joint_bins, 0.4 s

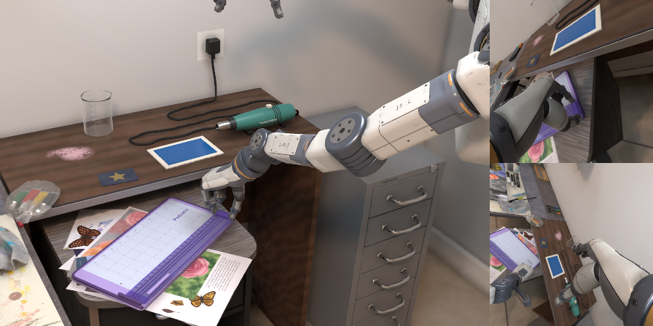R joints 90 35 -61 99 -118 99 -126, 510 -115 458, 0 0 -100, 100 0 0, 96, tips 15 -12 123, 21 106 124, 4 106 125, -13 107 122, -28 104 102. L joints 46 -5 -74 37 16 -39 52, 534 -50 29, 1 1 -100, -97 23 -1, 16, tips 15 -23 124, 16 -65 125, 6 -45 63, -10 -42 56, -22 -42 51. Torso joints 586. Camera 211 1093 827, 20 -84 -50, -97 -26 4

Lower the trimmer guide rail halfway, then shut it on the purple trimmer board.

128 128 128 128 128 128 128 255 128 128 128 128 128 128 128 128 128 128 128 128 128 128 128 132 131 114 132 131 126 140 48 128 145 132 126 113 132 128 128 128 128 128 128 128 128 128 128
